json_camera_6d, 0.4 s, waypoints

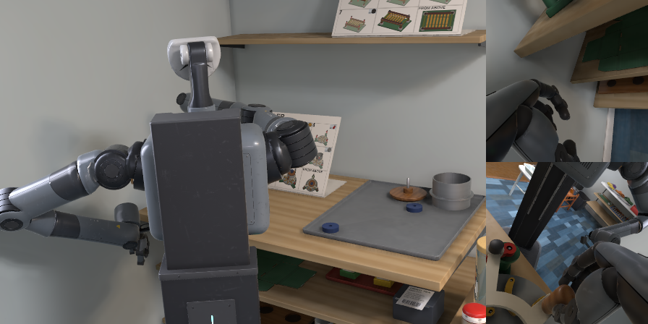R -149 37 1929, 7 96 28, -29 29 -91, 23, tips 17 26 123, 25 66 125, 6 65 123, -13 40 61. L -322 317 1843, 7 96 29, 10 28 -96, 16, tips 18 -24 107, 26 -69 109, 6 -44 75, -13 -40 67. Base. Camera 1530, -7 -96 -29
{"right": {"position": [-0.149, 0.037, 1.929], "rotation": [0.955, 0.014, -0.298, -0.289, 0.289, -0.913], "gripper": 0.023, "thumb": [0.017, 0.026, 0.123], "index": [0.025, 0.066, 0.125], "middle": [0.006, 0.065, 0.123], "ring": [-0.013, 0.040, 0.061]}, "left": {"position": [-0.322, 0.317, 1.843], "rotation": [0.993, -0.094, 0.076, 0.099, 0.278, -0.956], "gripper": 0.016, "thumb": [0.018, -0.024, 0.107], "index": [0.026, -0.069, 0.109], "middle": [0.006, -0.044, 0.075], "ring": [-0.013, -0.040, 0.067]}, "base": [0.000, 0.000, 0.000]}

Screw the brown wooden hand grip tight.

{"right": {"position": [-0.150, 0.040, 1.930], "rotation": [0.522, 0.198, -0.829, -0.849, 0.209, -0.485], "gripper": 0.009, "thumb": [0.019, 0.049, 0.116], "index": [0.024, 0.052, 0.121], "middle": [0.006, 0.055, 0.120], "ring": [-0.013, 0.041, 0.058]}, "left": {"position": [-0.323, 0.317, 1.842], "rotation": [0.992, -0.105, 0.071, 0.099, 0.287, -0.953], "gripper": 0.015, "thumb": [0.017, -0.024, 0.108], "index": [0.026, -0.068, 0.109], "middle": [0.006, -0.044, 0.074], "ring": [-0.013, -0.040, 0.067]}, "base": [0.000, 0.000, -0.001]}
